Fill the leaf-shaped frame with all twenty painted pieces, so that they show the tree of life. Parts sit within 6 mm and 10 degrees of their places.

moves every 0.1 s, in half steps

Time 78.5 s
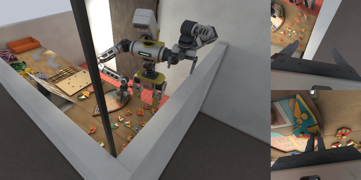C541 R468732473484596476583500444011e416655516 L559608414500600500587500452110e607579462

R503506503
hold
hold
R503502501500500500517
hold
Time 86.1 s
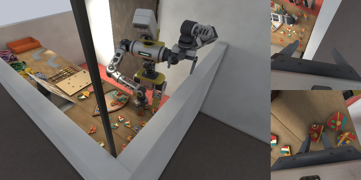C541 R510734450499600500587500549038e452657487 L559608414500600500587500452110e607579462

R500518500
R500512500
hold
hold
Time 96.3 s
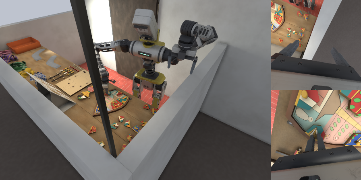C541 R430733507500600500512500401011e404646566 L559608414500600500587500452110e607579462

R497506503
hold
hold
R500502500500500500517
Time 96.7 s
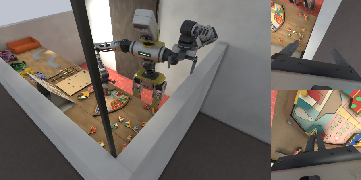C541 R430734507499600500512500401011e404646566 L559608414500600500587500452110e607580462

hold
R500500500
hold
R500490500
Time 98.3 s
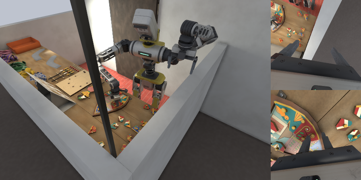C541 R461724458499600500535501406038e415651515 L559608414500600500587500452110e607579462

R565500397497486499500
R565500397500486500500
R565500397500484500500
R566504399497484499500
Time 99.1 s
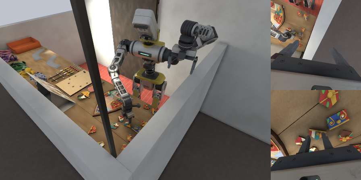C541 R486730421500600501552500415038e457656485 L559608414500600500587500452110e607579462

R505544485
R498530496
R497518499
R499512498
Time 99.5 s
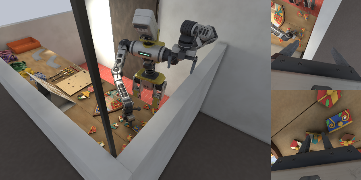C541 R486735419500600500552500415038e463659485 L559608414500600500587500452110e607579462

hold
hold
hold
R498500501500500500462
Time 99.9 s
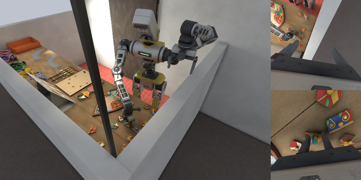C541 R486736419500600500552500415037e464659485 L559608414500600500587500452110e607579462

hold
hold
hold
R500492500
R500478500
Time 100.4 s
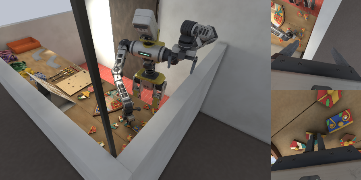C541 R486736419500600500552500415011e463659485 L559608414500600500587500452110e607579462

R498462510500496500500
R494450533500490500500
R490444554500486500500
R486458580502480499500
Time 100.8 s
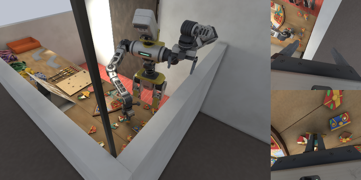C541 R485726425500600499558499418011e450654487 L559608414500600500587500452110e607579462

R485476599502474499500
R483492614502470499500
R480498619502470499500
R479502621502468499500
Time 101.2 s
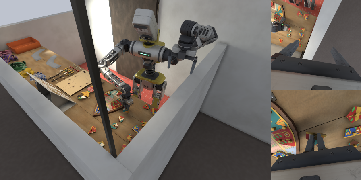C541 R481723448500600499573499432011e430652498 L559608414500600500587500452110e607579462

R480502623503468501500
R480502623503468501500
R480502623502468499500
R480502623502468499500
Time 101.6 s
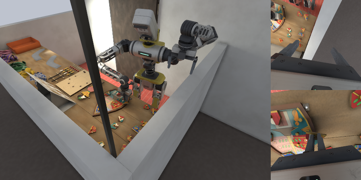C541 R477723474500600499587499450011e417650512 L559608414500600500587500452110e607579462

R481502621502468499500
R483504609501470502500
R485506593501476502500
R491512562502484499500
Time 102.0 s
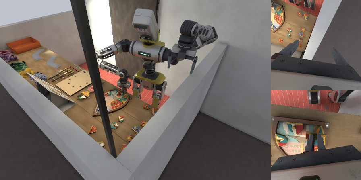C541 R473723497500600499595500470011e409650525 L559608414500600500587500452110e607579462

R495520530502492499500
R498522510
R499518503
hold
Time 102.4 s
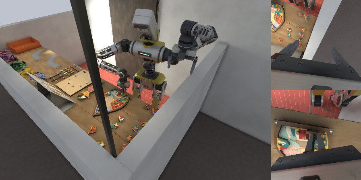C541 R472727501500600500596500473011e408652528 L559608414500600500587500452110e607579462

hold
hold
R500508500500498500500
R499518503500496500500
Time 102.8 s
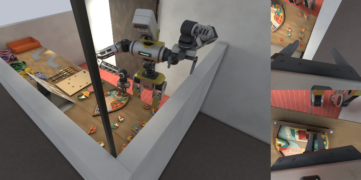C541 R472728501500600500597500474011e409652528 L559608414500600500587500452110e607579462

R499524503
R501526502
R502522499
R501514502
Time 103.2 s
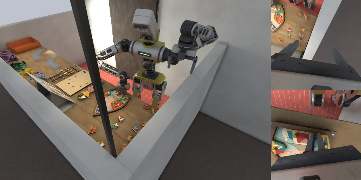C541 R472733501500600500597500475011e409655528 L559608414500600500587500452110e607579462

hold
R501502502
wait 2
R501502502500500500517
hold
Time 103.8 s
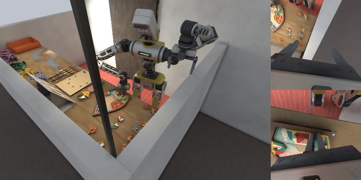C541 R472734501500600500597500475022e409655528 L559608414500600500587500452110e607579462

R501502502
hold
R500490500
R499472498
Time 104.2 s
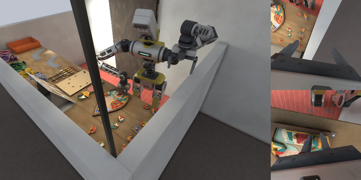C541 R473733502500600500597500475028e409655528 L559608414500600500587500452110e607579462

R499456477500502500500
R496448439500504500500
R494456403500508500518
R495478379500512500500
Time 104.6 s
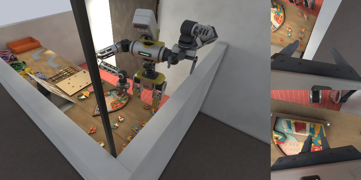C541 R472724490500600500596500472033e410649523 L559608414500600500587500452110e607579462

R494494368500512500500
R494500366500512500500
R494500366500512500500
R494502366498512501500
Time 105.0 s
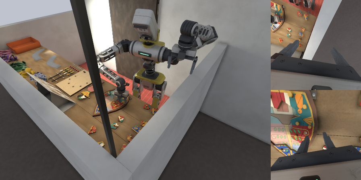C541 R471723462500600501593500463046e419649509 L559608414500600500587500452110e607579462

R493502370498512501500
R493504379498510501500
R494504403498508501500
R495504432498506501500
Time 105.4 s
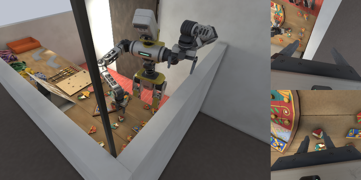C541 R469723437500600501590500456046e432650496 L559608414500600500587500452110e607579462

R497506462
R498510486
R499510498
hold
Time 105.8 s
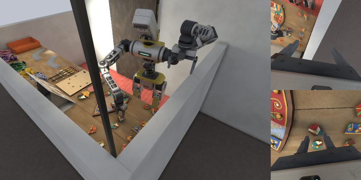C541 R469725432500600500589500455046e436651494 L559608414500600500587500452110e607579462

hold
hold
R498518501
R496536502500500500486
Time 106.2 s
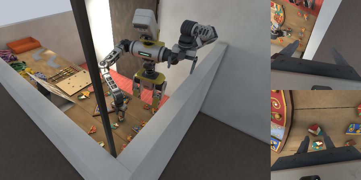C541 R469727432500600500589500455046e436652494 L559608414500600500587500452110e607579462

R496546502
R498542501
R500532500
R500520500
